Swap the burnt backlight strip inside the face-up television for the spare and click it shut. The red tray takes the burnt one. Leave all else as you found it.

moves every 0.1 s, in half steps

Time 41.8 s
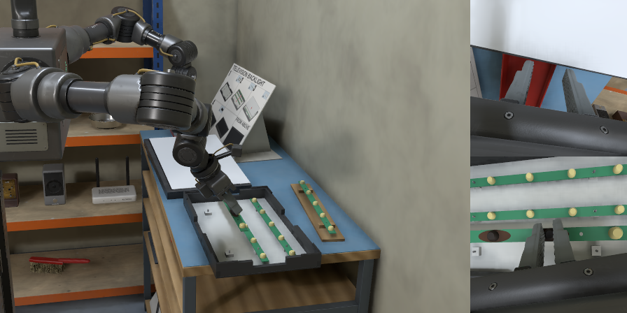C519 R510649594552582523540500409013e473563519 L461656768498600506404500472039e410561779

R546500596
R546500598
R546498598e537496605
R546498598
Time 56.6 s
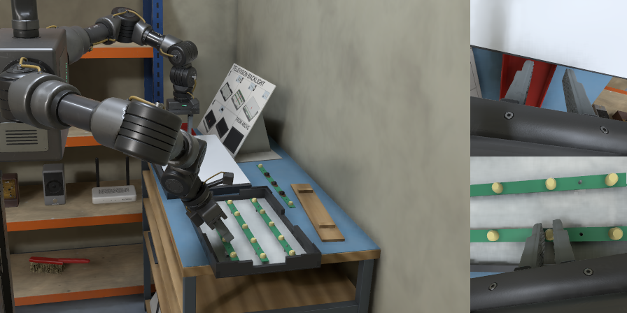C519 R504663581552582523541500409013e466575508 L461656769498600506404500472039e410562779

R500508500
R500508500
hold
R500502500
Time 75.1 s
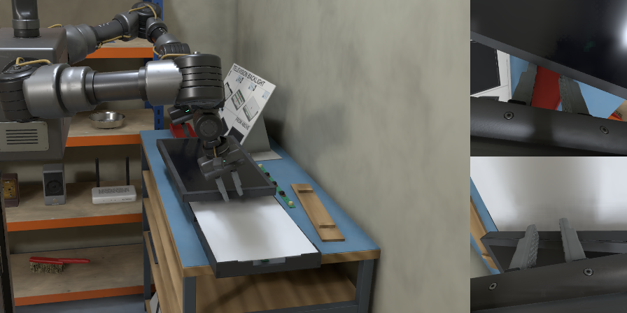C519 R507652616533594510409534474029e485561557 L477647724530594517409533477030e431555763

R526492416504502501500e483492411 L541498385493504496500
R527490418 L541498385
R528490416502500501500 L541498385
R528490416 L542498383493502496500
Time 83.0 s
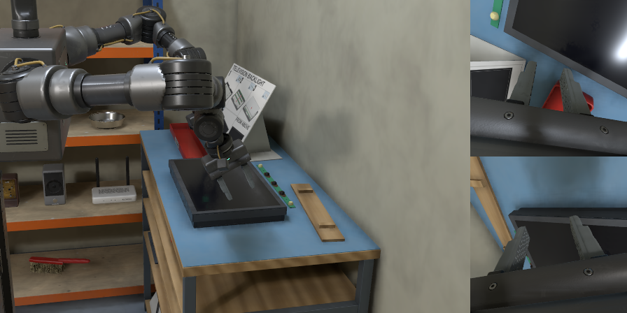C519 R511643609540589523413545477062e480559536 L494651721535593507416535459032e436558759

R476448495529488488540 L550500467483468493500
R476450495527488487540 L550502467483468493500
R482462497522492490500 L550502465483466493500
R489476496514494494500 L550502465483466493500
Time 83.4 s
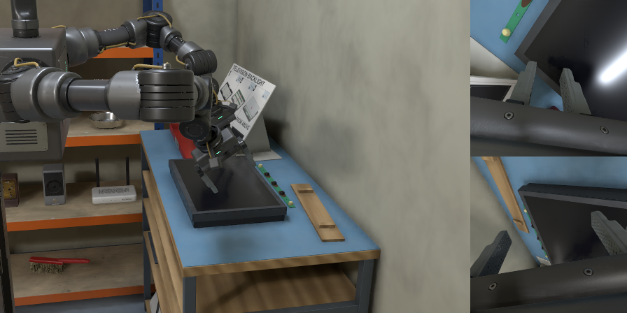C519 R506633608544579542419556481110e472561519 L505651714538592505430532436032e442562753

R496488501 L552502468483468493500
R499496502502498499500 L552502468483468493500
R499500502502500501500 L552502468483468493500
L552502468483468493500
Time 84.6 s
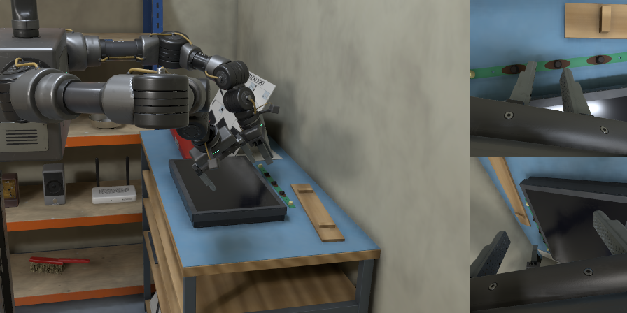C519 R506631608545577546420557481110e471562516 L537652693548587502495505400032e457574728

L534528479489478496500
L518548489494490498500
L507548496499496498500
L500534500
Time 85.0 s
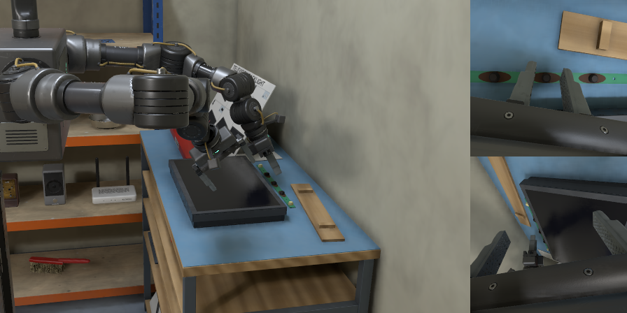C519 R506632608545577546420557481110e471562516 L542660690550587503505500400032e459581721

L499516502
hold
L500500500
hold
hold
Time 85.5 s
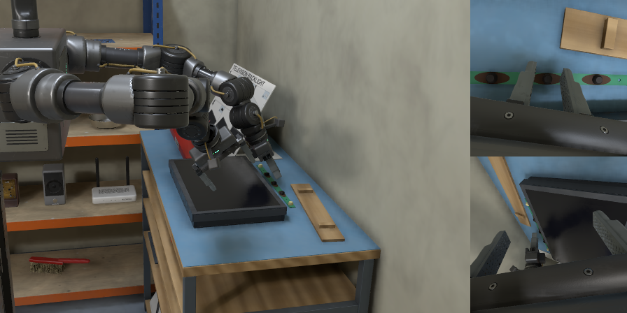C519 R506631608545577546420557481110e471562516 L542662690550586503505500400032e459583721

L498508499
L498516499
L499522498
L501526498
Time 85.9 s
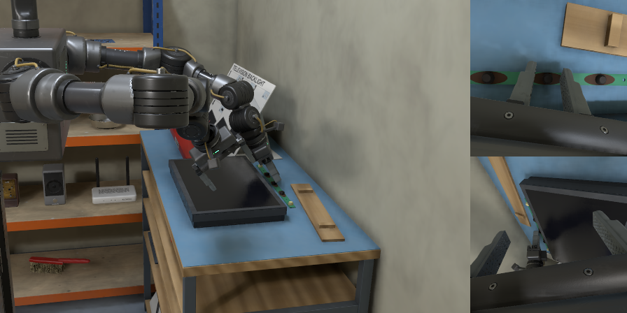C519 R506631608545577546420557481110e471562516 L542666690550586503505500400032e458584720

L500524500
L500518500
L500510500
hold
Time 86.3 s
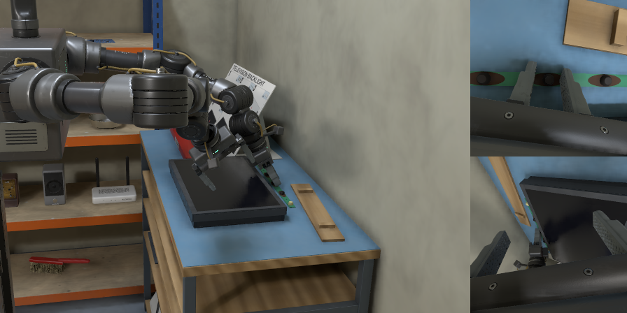C519 R505631608545577546420557481110e471562516 L542668690551586503505500400032e458587719

R502500501
L498506499499500502467
hold
hold
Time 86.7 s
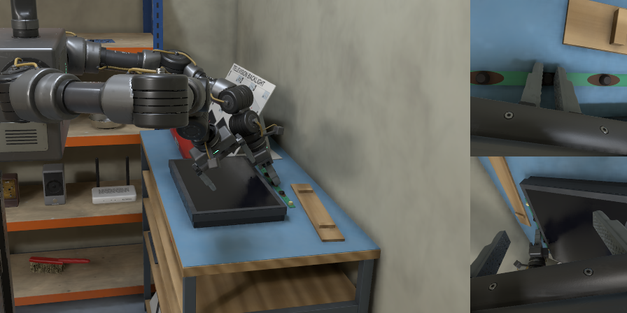C519 R506631608545577546420557481110e471562516 L542668690550586503505500400014e458587719

hold
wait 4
L499492502
L499476502
L502450501
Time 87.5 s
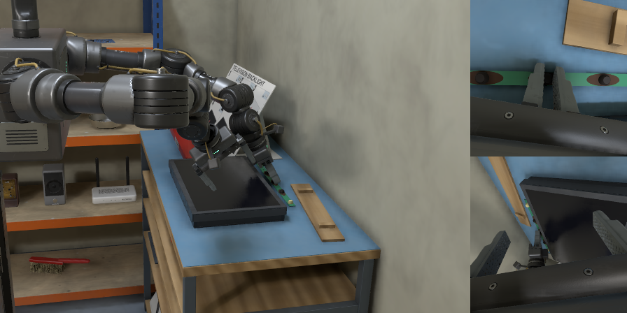C519 R506631608545577546420557481110e471562516 L542667690550587503505500400013e458585720

L498432499
L484432497e499450518
L468444494
L438468490
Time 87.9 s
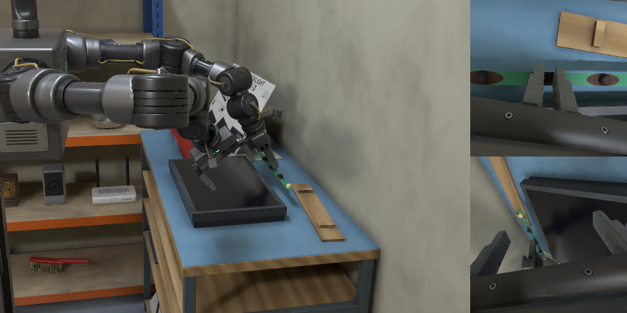C519 R506631608545577546420557481110e471562516 L539654689550586503505500400013e458576724

L413488490
L401498516
L406500547
L422500577
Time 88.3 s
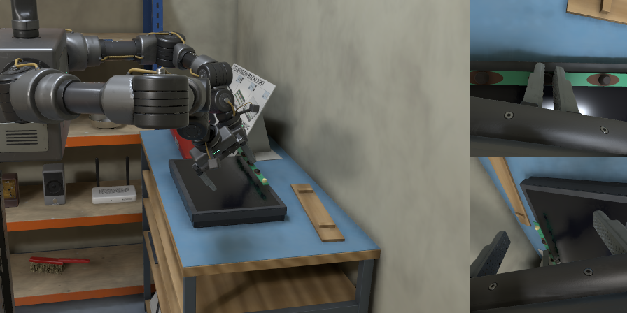C519 R506631608545577546420557481110e471562516 L520652692550586503505500400013e452574739

L438502594
L444502602e436492593
L444502600
L444498600
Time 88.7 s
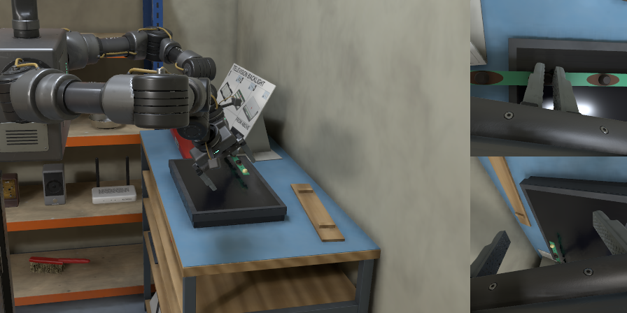C519 R506631608545577546420557481110e471562516 L507652712550587503505500400013e438573758

L444498600
L444500600
L444500600
L444500600
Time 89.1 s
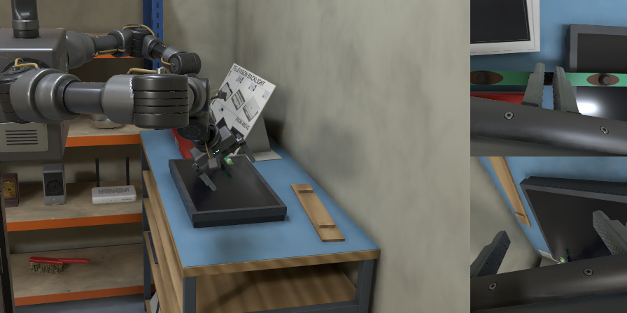C519 R506631608545577546420557481110e471562516 L495652733550587503505500400013e420574774

L447500599e406498555
L446498601e404494548
L444498600
L445500598
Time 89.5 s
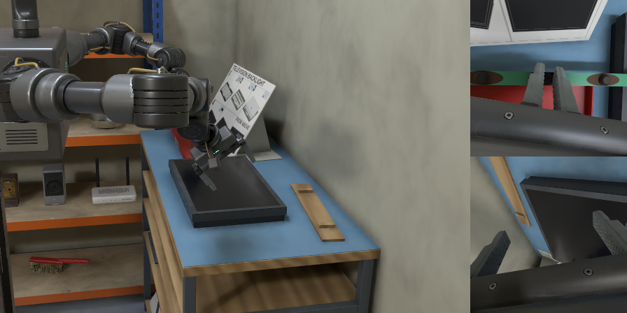C519 R506631608545577546420557481110e471562516 L484651754550587502505500400013e399574784

L444500600
L447498597
L450500589
L462512570
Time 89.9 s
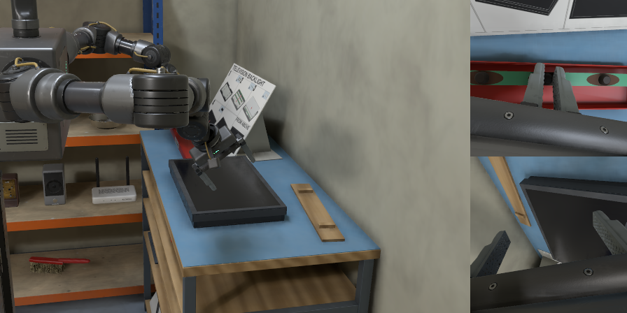C519 R506631608545577546420557481110e471562516 L473652775550587502505500400013e381575789

L476526545
L487534521
L496532507
L500520500
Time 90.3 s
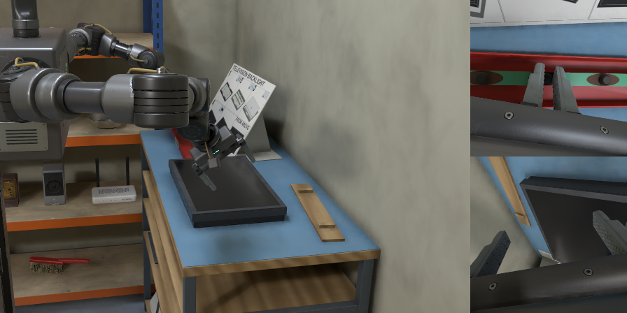C519 R506631608545577546420557481110e471562516 L469658781550587502505500400013e377577789

hold
hold
hold
L500512500
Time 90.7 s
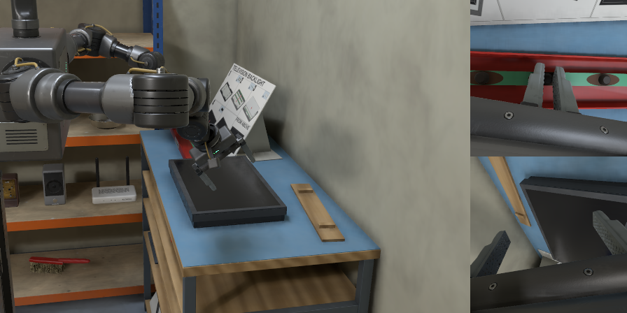C519 R506631608545577546420557481110e471562516 L469659781550587503505500400013e377577789

L501524498
L501530498
L501528498
L498526499
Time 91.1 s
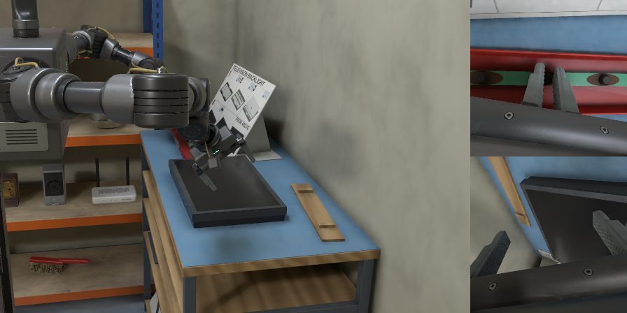C519 R506631608545577546420557481110e471562516 L469665780550587503505500400013e379579789

L498520499501500498520
L500510500
L500502500
hold
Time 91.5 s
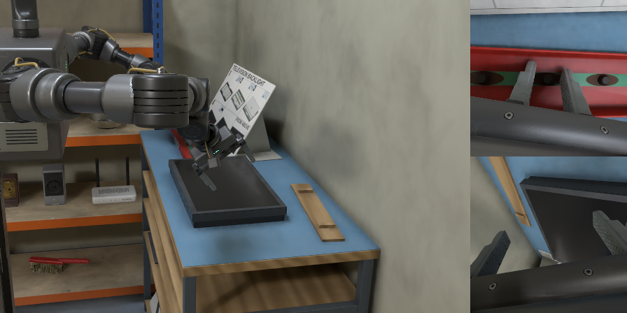C519 R506631608545577546420557481110e471562516 L469667780550586503505500400033e379580789

hold
hold
L500488500
L500470500500500500540
L497444495500500500540
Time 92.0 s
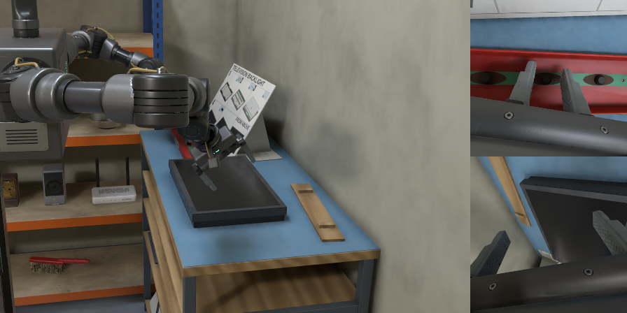C519 R506631608545577545420557481110e471562516 L469663780551586503506500400033e378579789

L489424488500500500540
L475416473500500500540
L460418459499500502540
L454426451499500502540
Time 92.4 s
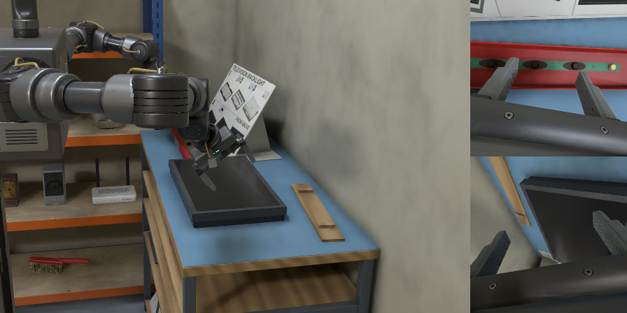C519 R506631608545577546420557481110e471562516 L463646774550586503506500400083e372575790

L456436453500500500534
L467454465
L480472477
L491488489
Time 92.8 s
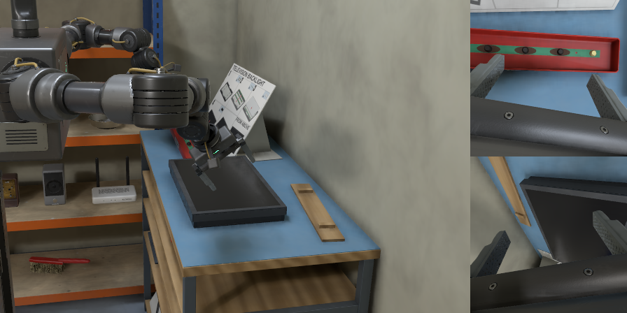C519 R506631608545577546420557481110e471562516 L457637767551586503506500400110e367573790

hold
hold
hold
hold
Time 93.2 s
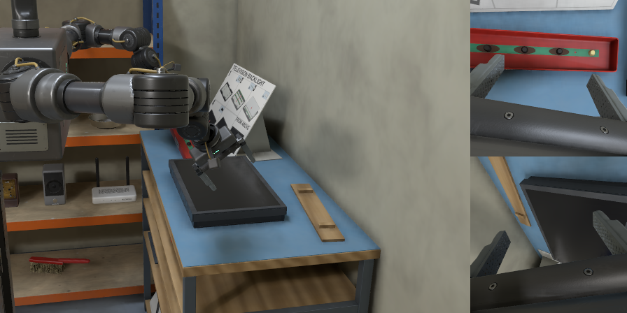C519 R506631608545577546420557481110e471562516 L457637767551586503506500400110e367573790

hold
hold
hold
hold
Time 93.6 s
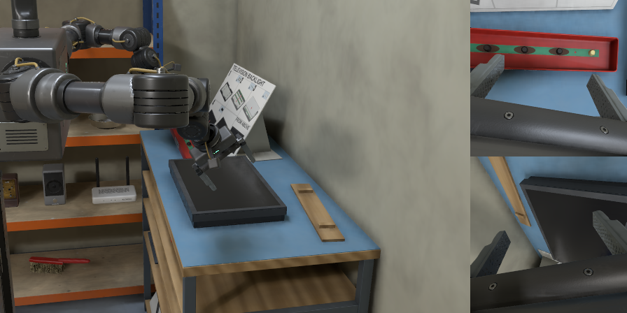C519 R506631608545577546420557481110e471562516 L457637767550586503506500400110e367573790

done
